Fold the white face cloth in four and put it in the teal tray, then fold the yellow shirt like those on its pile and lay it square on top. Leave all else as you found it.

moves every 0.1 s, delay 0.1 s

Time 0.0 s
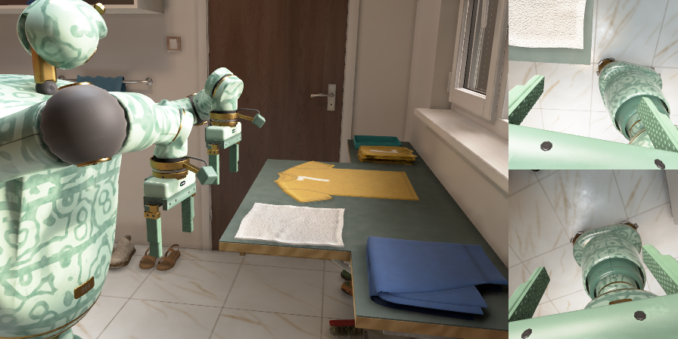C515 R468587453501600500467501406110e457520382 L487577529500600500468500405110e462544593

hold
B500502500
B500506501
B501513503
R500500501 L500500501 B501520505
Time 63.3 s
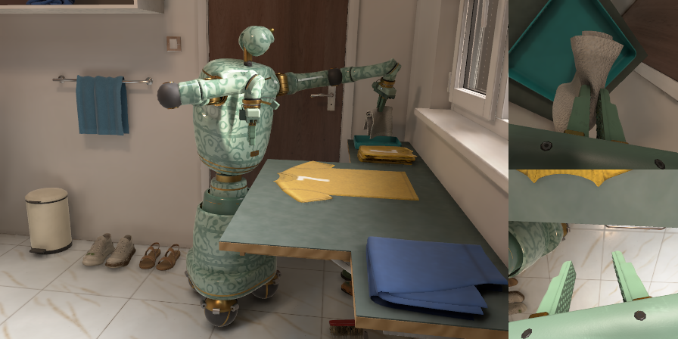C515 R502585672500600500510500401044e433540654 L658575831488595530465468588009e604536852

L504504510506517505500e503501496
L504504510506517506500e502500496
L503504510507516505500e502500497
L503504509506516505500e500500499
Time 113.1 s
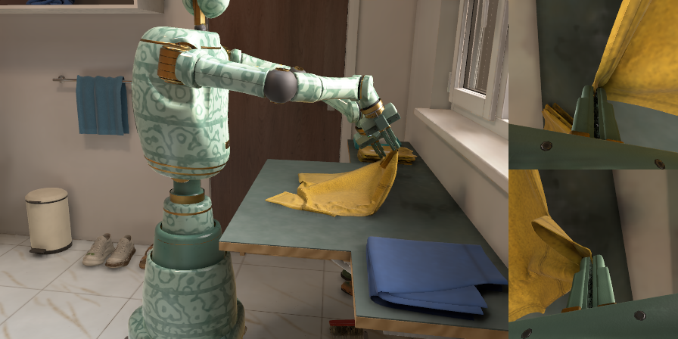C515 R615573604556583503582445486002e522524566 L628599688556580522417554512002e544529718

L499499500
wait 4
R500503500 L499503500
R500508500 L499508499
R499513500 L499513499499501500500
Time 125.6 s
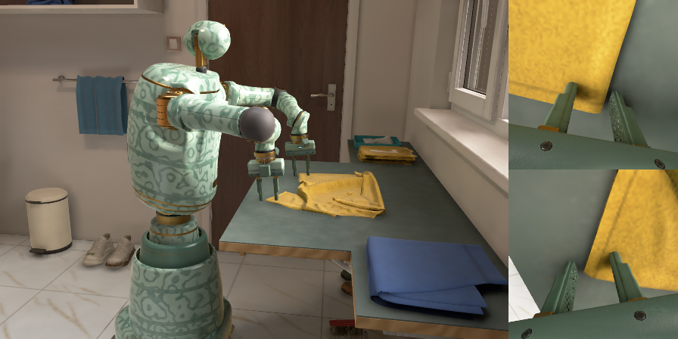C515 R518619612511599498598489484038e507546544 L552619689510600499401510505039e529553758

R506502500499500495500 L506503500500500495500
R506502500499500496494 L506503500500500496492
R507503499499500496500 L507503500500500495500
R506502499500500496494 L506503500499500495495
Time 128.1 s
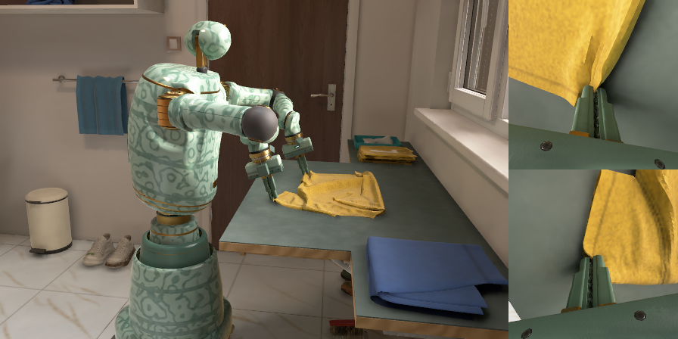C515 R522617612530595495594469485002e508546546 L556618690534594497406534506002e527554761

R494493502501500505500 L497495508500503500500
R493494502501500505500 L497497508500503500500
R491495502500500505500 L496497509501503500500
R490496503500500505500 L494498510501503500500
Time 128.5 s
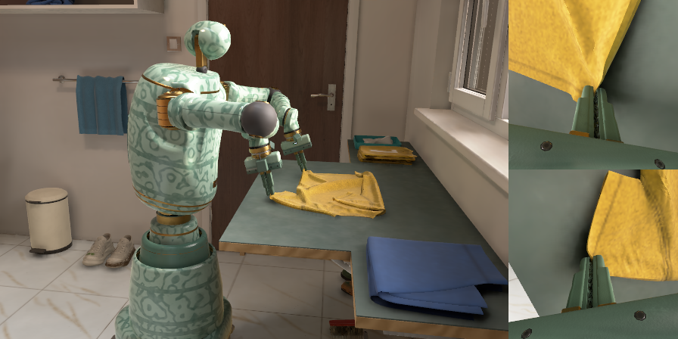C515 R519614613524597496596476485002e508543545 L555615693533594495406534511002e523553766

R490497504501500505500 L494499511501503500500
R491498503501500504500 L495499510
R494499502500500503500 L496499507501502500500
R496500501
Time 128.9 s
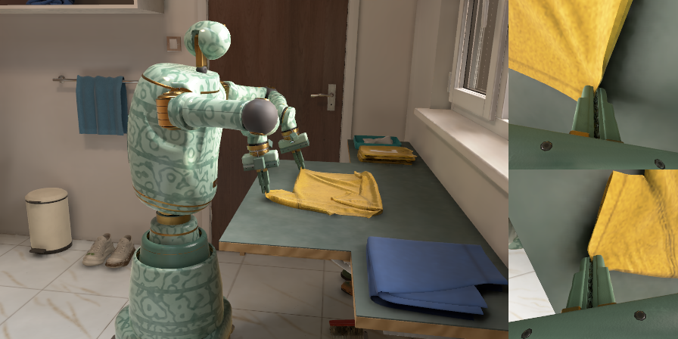C515 R515613614518598497597482485002e508542546 L552615697533594495407534514002e519552770

L499500501
hold
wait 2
R500496500 L499498500
R501492500 L500497500500500501500
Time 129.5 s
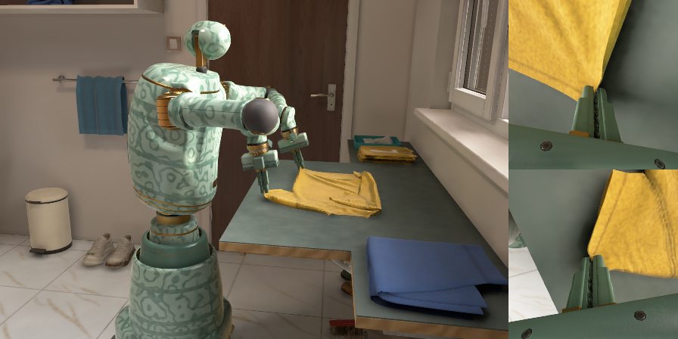C515 R515613614517598497597483485002e509541546 L552615698533594495407534515002e519552770

R502487500 L501495500500500502500
R503484499500500501500 L501494500501500503500
R506481499 L502492500501500504500
R509479499 L504492499501500504500
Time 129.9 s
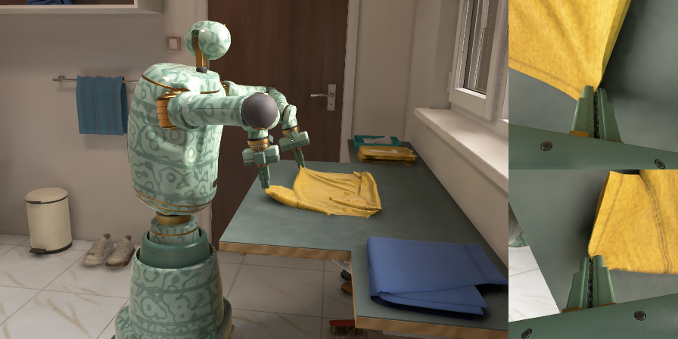C515 R516609614517599497597483485002e508537546 L552613698531595495406531515002e519551770

R512477498500500501500 L506491499501500505500
R516475497 L508491499501500505500
R522475496 L510491498501500506500
R528476496500500501500 L512491498501500506500
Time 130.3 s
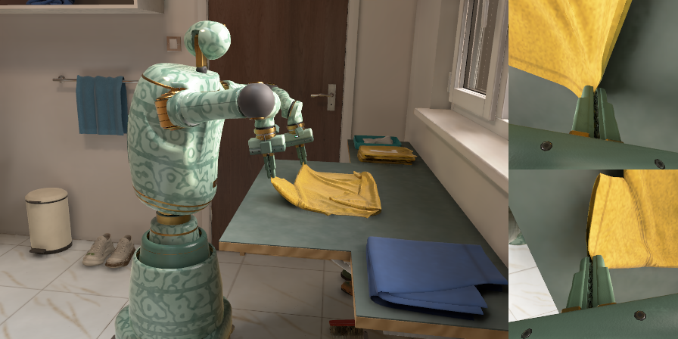C515 R521599613516599497598484485002e506531545 L555610697524597496404524516002e521549768

R532480495 L514492497501500505500
R536483495 L517493497501500505500
R538487494500501500500 L517495497501500505500
R541488494 L518496497501500506500
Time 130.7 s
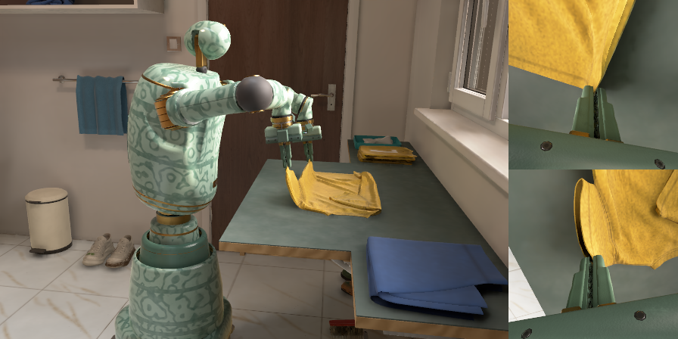C515 R534590611514599497598485485002e505527545 L561607696516599498403516516002e525547764

R542492494501500500500 L519497496501500505500
R543495494 L520498496501500505500
R543499493500500500500 L520499496501500505500
R543503493 L519501497501500506500
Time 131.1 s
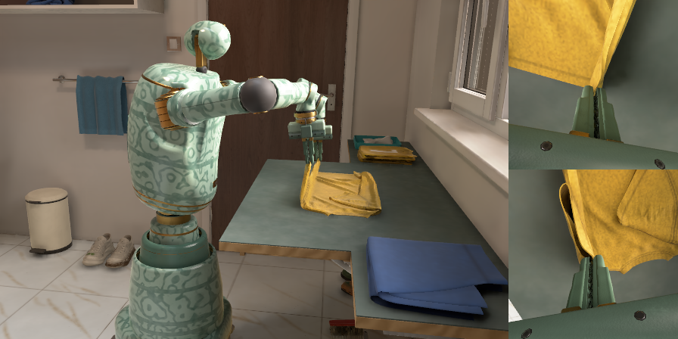C515 R552587609513599498598487484002e508529548 L569605695508600499402508516002e530546758

R543507493500500500500 L519503497501500505500
R542510494500500500500 L519504496501500505500
R540513494 L518504496501500505500
R536515495 L516505497501500505500
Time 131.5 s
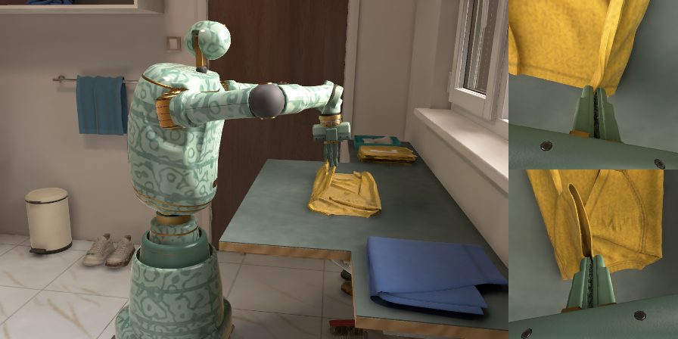C515 R570589606512599498598488484002e513533555 L577607693499600501401499516002e535546750

R533519495500500500500 L514506498501500505500
R531523496 L513508498501500505500
R525525497 L512509498501500506500
R519525497 L509509498501500505500
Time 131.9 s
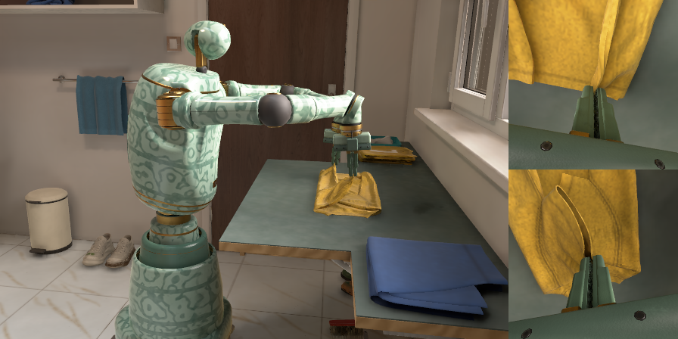C515 R584597603510599498598489484002e519541564 L584609692491600502402491516002e538548742

R514524498500500500500 L506508499501500504500
R510522499 L504507499501500504500
R507520500 L502507499500500504500
R505517499 L502506500501500503500
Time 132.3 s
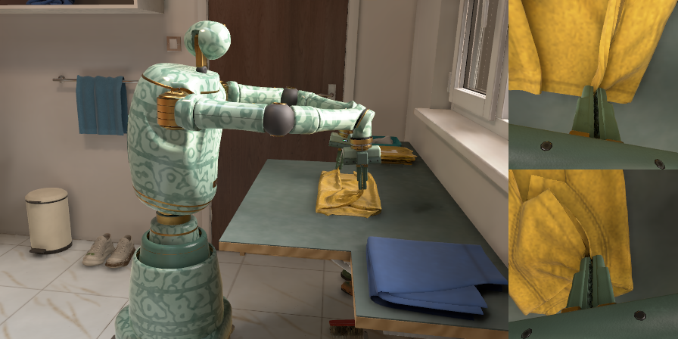C515 R591607602510599498598490484002e521548571 L587613692483599503403483516002e541550735

R502513500500500500500 L501504500501500502500
R501509500 L500503500500500502500
R500505500 L499501500500500501500
hold
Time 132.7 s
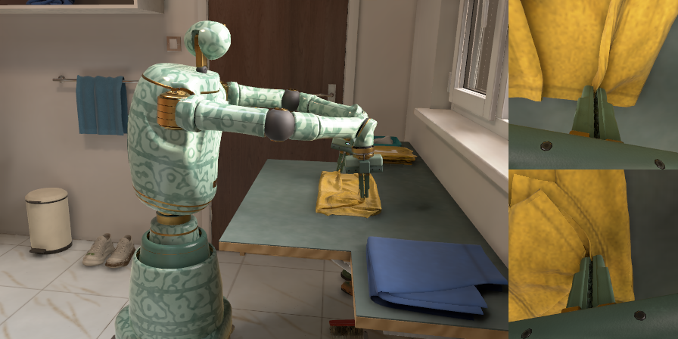C515 R593613602510599498598490484002e522551573 L588616691479598503404479516002e541552732

R499499500
hold
R499499500500500500510 L500500500500500500510
R500499500500500500506 L500500500500500500506
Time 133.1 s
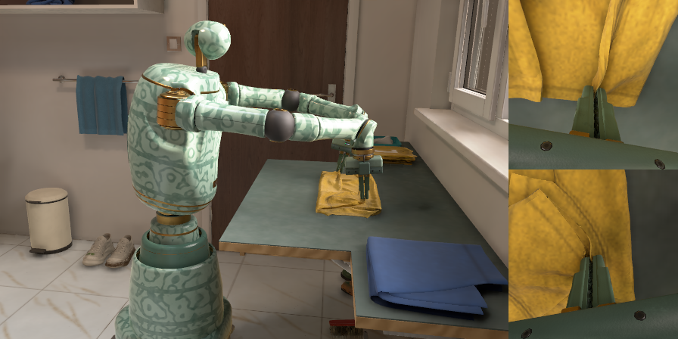C515 R593614602510599498598490484002e522551573 L588616691479598504404479516002e541552732

R500499500500500500507 L500499500500500500507
hold
R500499500500500500516 L501498500500500500514
hold
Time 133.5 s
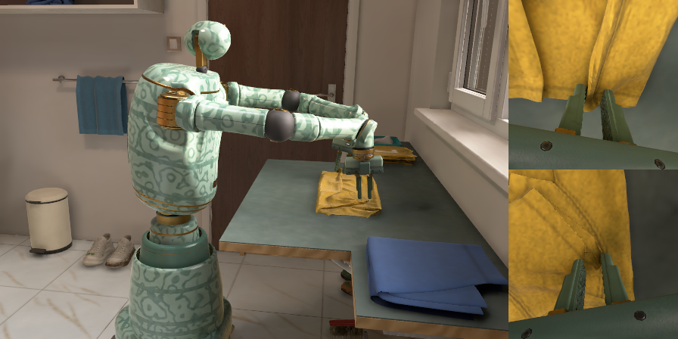C515 R593613602510599498598490484020e522551573 L588616691479598504404479516020e541552732

R500498500500500500503 L501497500500499500503
R500493500500499499500 L501493499500499498500
R501488500500498499504 L501487498500499497504
R500482500 L501481498500498496500
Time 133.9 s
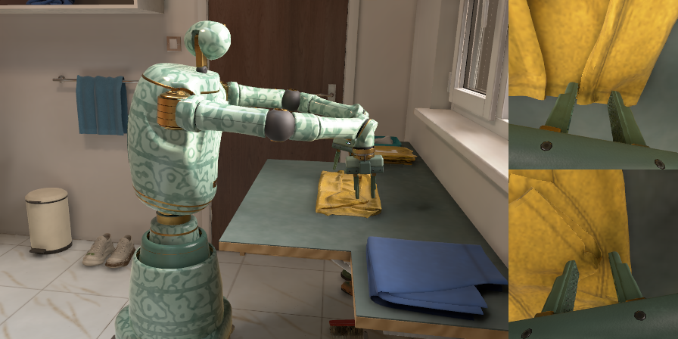C515 R593612602510599498598489485037e522551573 L589614691480598504403480515037e542551731

R500479500499498499500 L501477498499498496500e499484506
R500482500499496499500 L500480497499496496500
R500487500499493499500 L498485495499493496500
R500492501499490499500 L496491493500489496500
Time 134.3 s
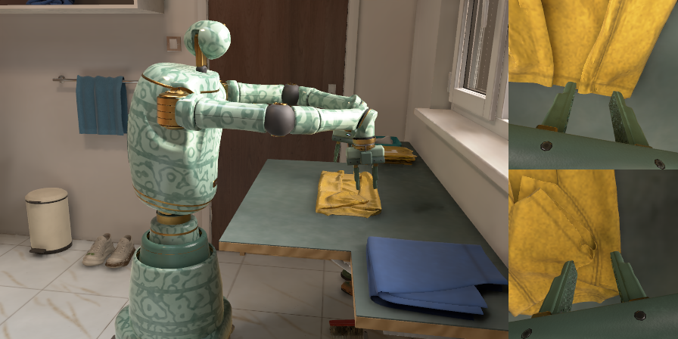C515 R594605602512599498599488489041e522547573 L589606690486599502402485511041e541546734

R500493502498488499500 L494493491500487495500
R499494503498486500500 L491493488499485495500
R498494503498486500500 L488493485499485495500
R498495504498486499500 L486494483499485495500
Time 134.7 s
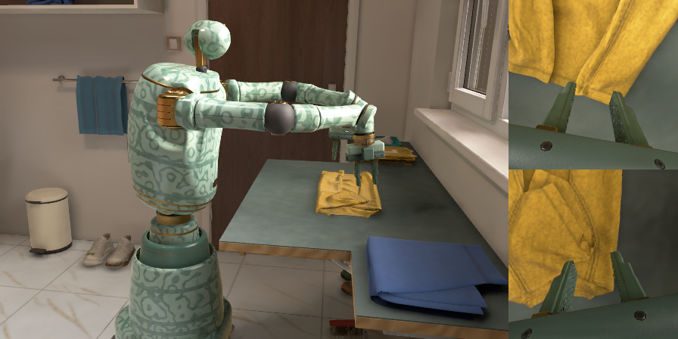C515 R594602602513599497599487506041e522546572 L587603686493600499401493493041e540543737

R498495504498486499500 L484495481499485495500
R498496505498486499500 L483495480499485495500
R498497506497486499500 L483496479499486495500
R498497506497486499500 L483496477499485495500
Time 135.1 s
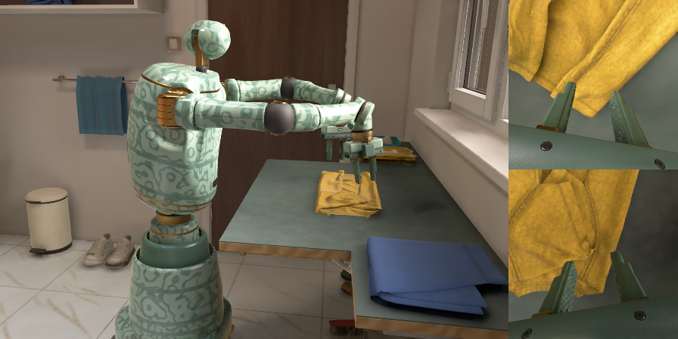C515 R593600604515599497596487526041e521546572 L581601678501600498404500471041e539540739

R498497506498486499500 L482497477499485495500
R498498506498485500500 L483497477499485495500
R498499506498486500500e501498502 L485498478499485495500
R499499507497486500500 L487499478497485496500
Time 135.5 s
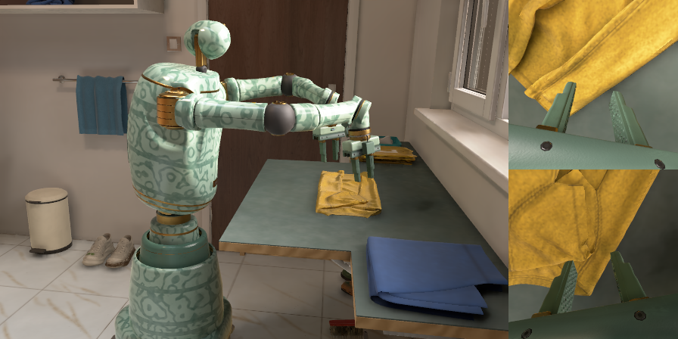C515 R593599607516599497588487546041e521546572 L574600669509600497413507451041e540536736

R499499506496486500500 L488499478495486497500
R498500506495487502500 L488500478494487499500
R498501506494487502500 L488500477493487499500
R498501507494486502500 L488501476492487499500
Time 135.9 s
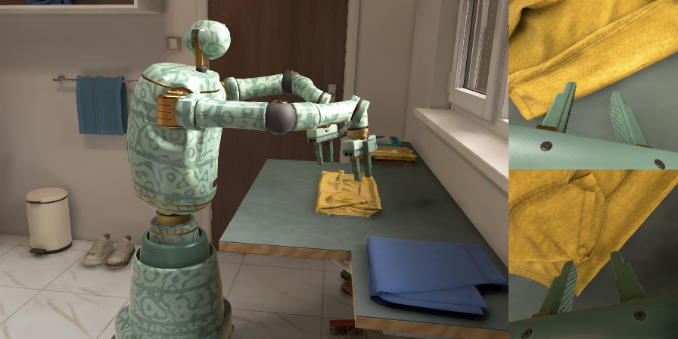C515 R592600609516599494577492564041e522546574 L569600659514599494425507434041e541534731

R499502507494487502500 L488502476491488499500
R499503508494487502500 L488503476491488499500
R499504509493487502500 L489504476492487499500
R499504509493487503500 L489504475492487499500
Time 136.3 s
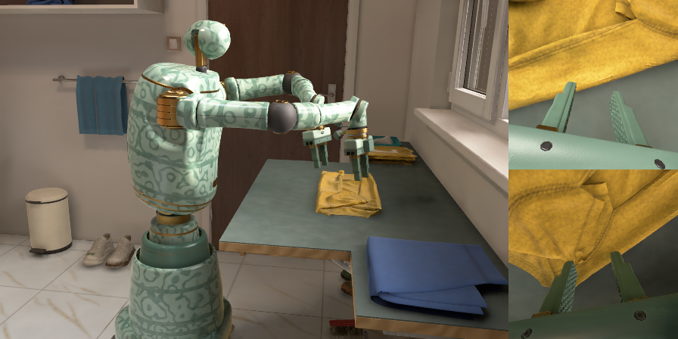C515 R592601612514598488563500578041e523547580 L564601649518597485439499421041e542534727

R499504509494487503500 L489504474492488499500
R499505509494487502500 L489505475492488499500
R499505508494487502500 L490505476492488499500
R499504508495489502500 L492504480493490499500
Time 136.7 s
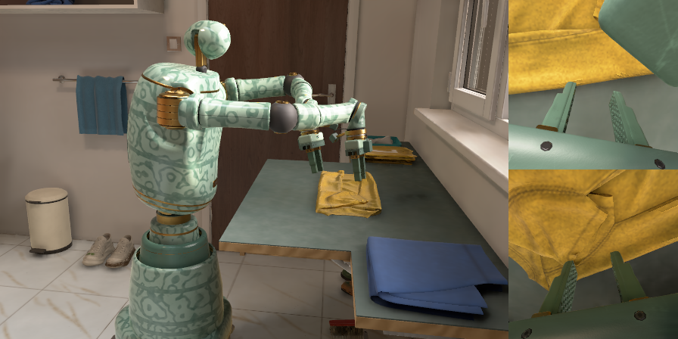C515 R592603616513597482547510588041e524548586 L560603638523595478454491411041e543536721

R499502506497493501500 L494503486495493499500
R499501503498496500500 L496502492
L499500497499499500500
hold
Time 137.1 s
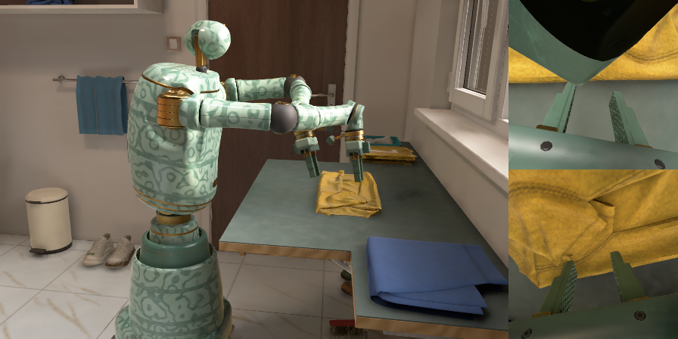C515 R592604619514597478536516592041e524549590 L558604632526593474464485408041e543537716

hold
hold
B502505504
B506514512
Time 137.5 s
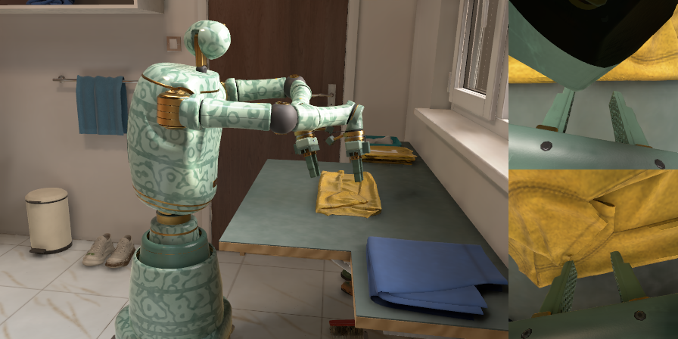C515 R592604619514597478535516592041e524549590 L558604632526593474464484408041e543537716

L500500502 B510524521
R501500504 B513533528
B515538533
B516541535
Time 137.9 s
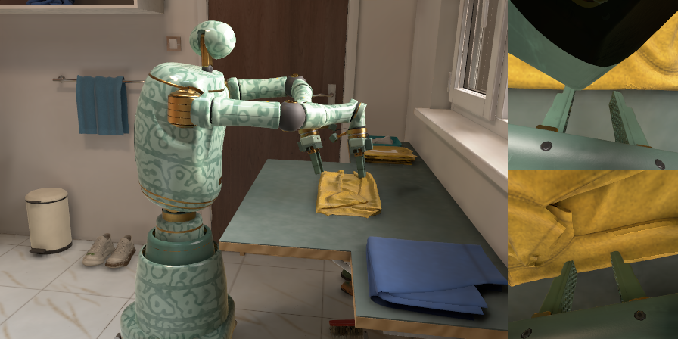C515 R598604636515597479530516594041e533549603 L564605647528593476469484406041e545537731

B516542536
B515540534
B514536531
B512529525
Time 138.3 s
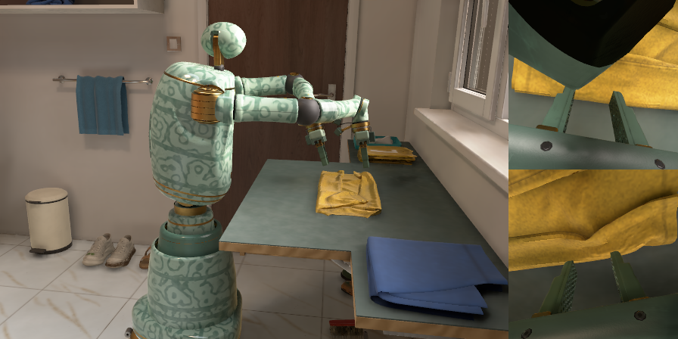C515 R609604669517597480521516596041e547549630 L573605677530593478479484403041e546537758

B508520517
B504509508
hold
hold
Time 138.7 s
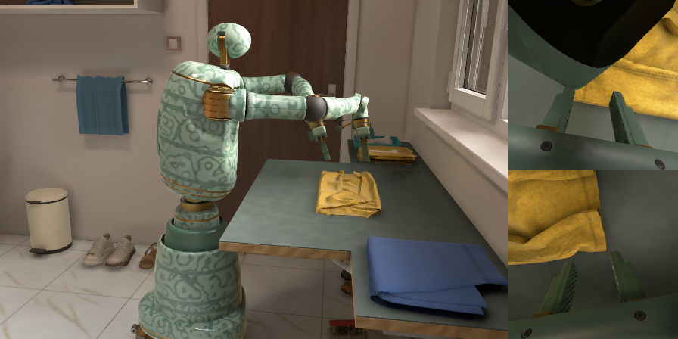C515 R613604688518596481515517597041e553549645 L577605693531593480484484403041e545537773

hold
hold
hold
hold
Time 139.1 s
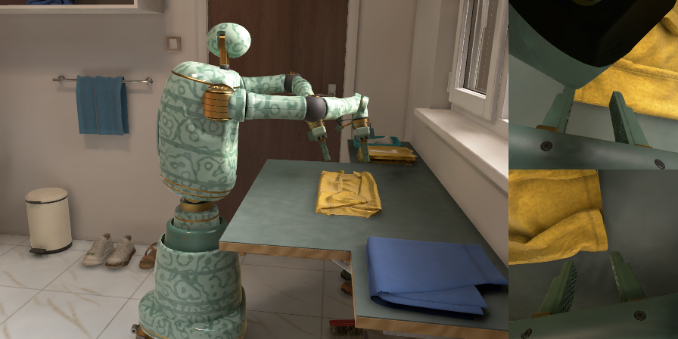C515 R613604687518597481516516597041e553549645 L577605693531593480484484403041e545537772

R499504500 L500504501
R499510500 L501510502
R499517500499500500500 L502516503499500500500
R499520499499500500503 L502519503499500500503
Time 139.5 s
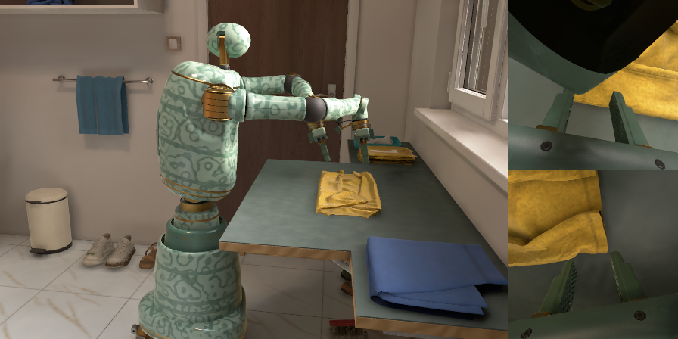C515 R613606687518597481516516597041e553550645 L577606693531593480484484403041e545538773

R499519500499500500500 L502520504499500500500
R499517500 L501517503499500500500
R499514500499500500500 L500514501
R500512500 L500511500
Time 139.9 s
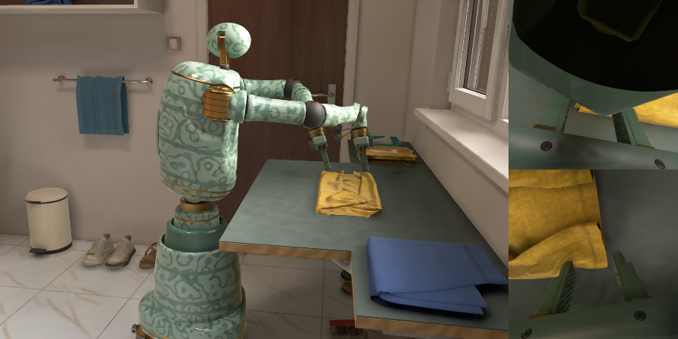C515 R613614687518596480516518597044e552554646 L578615694531593479484483403044e545544774

R500508500 L500507500
R499504500 L499505500
R499502499
hold
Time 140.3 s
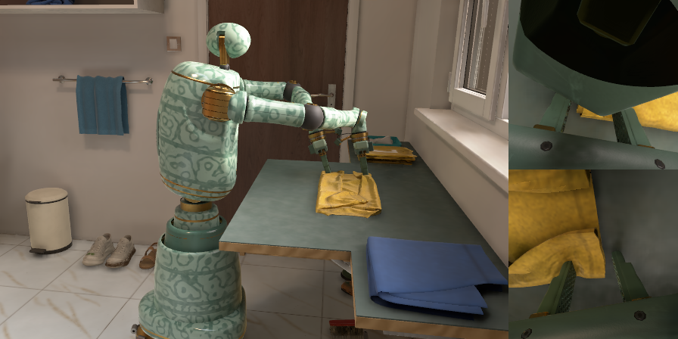C515 R613618687518596479516518597044e552556648 L578618695531593478484483403044e545547774

hold
hold
R499502498499500501494 L499502499498500501494
R499502497497500501489 L499502497497500501489
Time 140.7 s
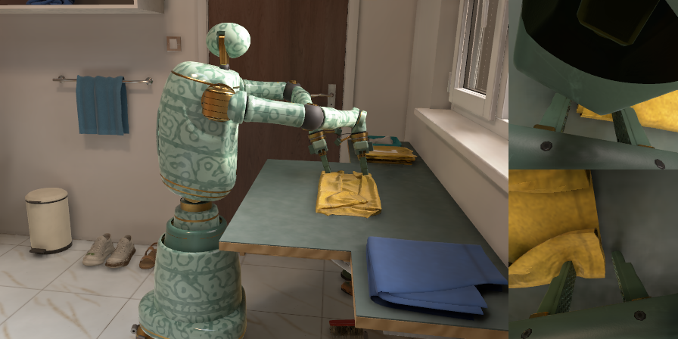C515 R613618687518596480516518597043e552556647 L578618695531593479484483403044e545547774

R499501497496500501500 L499502496496500501500
R499501496496500500494 L499501495496500501494
R499501495496500501500 L498501494495500501500
R500501495496500501495 L499501494495500501494
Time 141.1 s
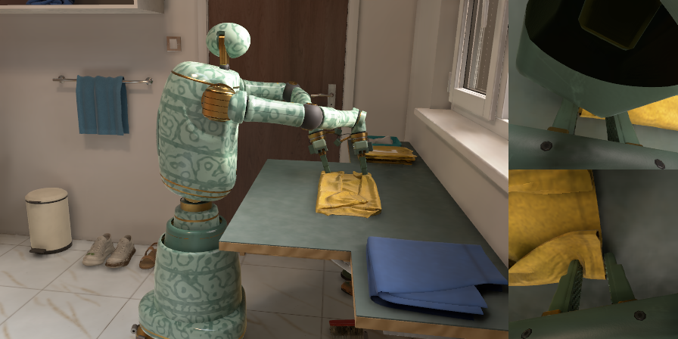C515 R612618686517595475516522596027e551556649 L578618694530592475485479403028e545548775

R500501495495500501500 L499501494494500501500
R499500495494500501494 L500501495494500501495
R499500494492500501500 L500501496493500501500
R500500495492499501494 L500500495492500501493
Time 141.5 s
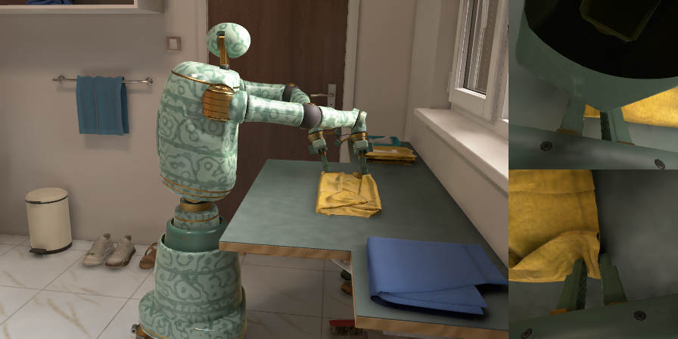C515 R612618684516594468515529594017e551557653 L578618692529590468485471405018e544550777

R500500496491499501500 L500500495491500501500
R499499496492500501495 L500499495491500501496
R499499497494500501500 L499499496494500501500
R499499497 L499499497
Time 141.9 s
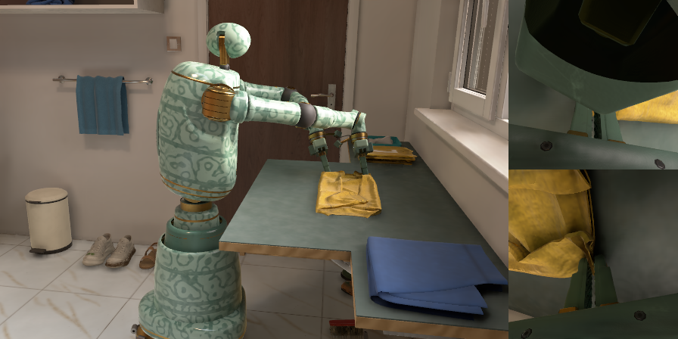C515 R612618683514590458514540590006e547557662 L578618691527586458486460409005e543554781

hold
hold
R500500499501501500509
R500500500500501500490 L500500500500500500495
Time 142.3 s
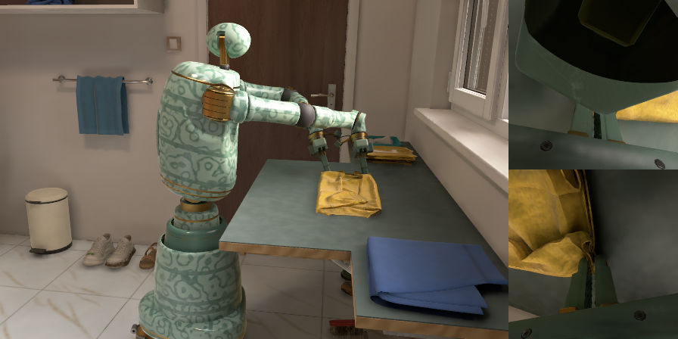C515 R612617682514589457514542590006e547557663 L578618690527586457486459410005e542554781

R500500500500500500500 L500500499
R499501500
hold
hold
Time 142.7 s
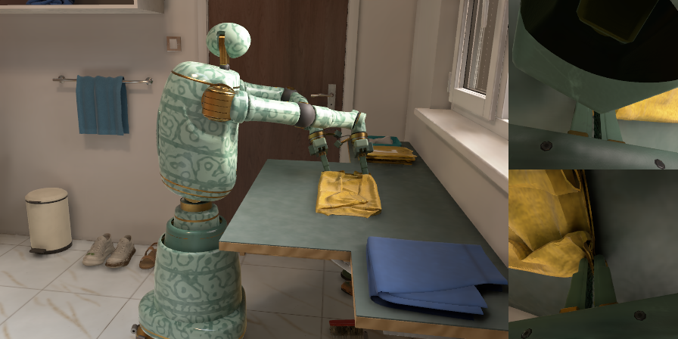C515 R612618682514589457514541590005e547557664 L578618690527586457486459410005e542554781

hold
hold
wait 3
R499496499 L499497499
R499492498 L499492498
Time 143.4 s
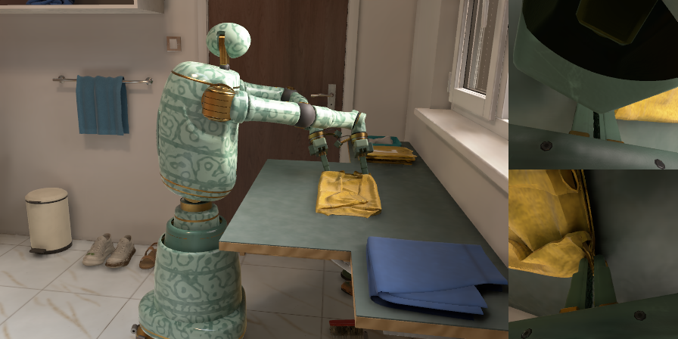C515 R612617682514589457514541590005e547557663 L578617690527586457486459410003e542554781

R499486496501500500500 L499486496
R499482494 L499482494501501500500
R498479492501500499500 L498479493
R498478491501500500500e508485477 L498477492502500499500
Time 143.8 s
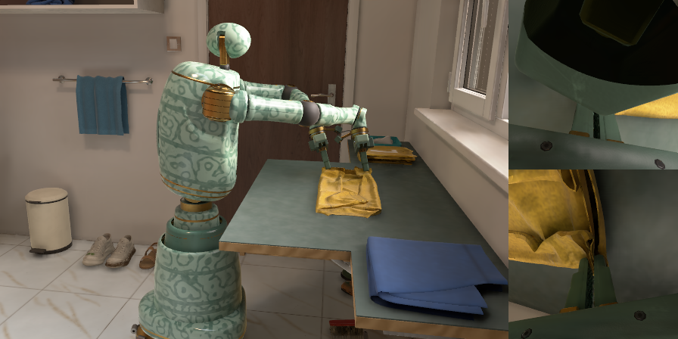C515 R612612680514590458514540590005e550555657 L577612688527587458485460409003e543551780

R498477490501500500500 L498478490
R498478489501500500500 L498479489501500500500
R497480489501500500500 L498480489501500500500
R497480488501501500500 L497481488501500500500
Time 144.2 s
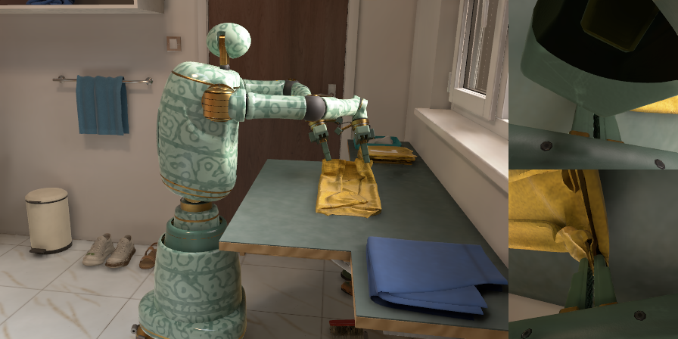C515 R611602676515590460514538591005e553549647 L577603684528587459485462409003e545545776

R497481487501501500500 L497481487501500500500
R497481485501500500500 L497481485501500500500
R497483484501500501500 L497482484
R497483482501500500500 L497483483501500499500
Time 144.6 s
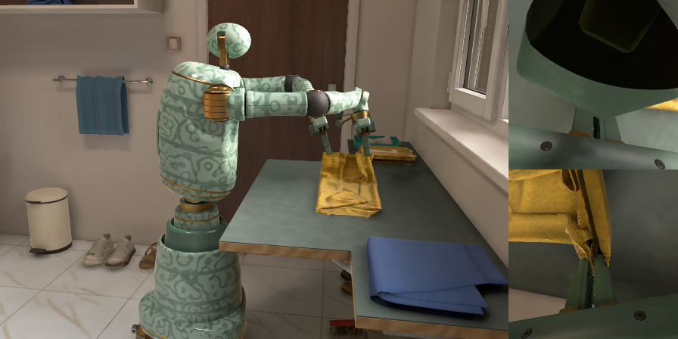C515 R610595671515591461515537592005e554544638 L576595678528588461485463408003e546539771

R497485483501500500500 L497485483502500499500
R497486484501500500500 L497487484
R498489487 L497490487
R498493491 L498493491
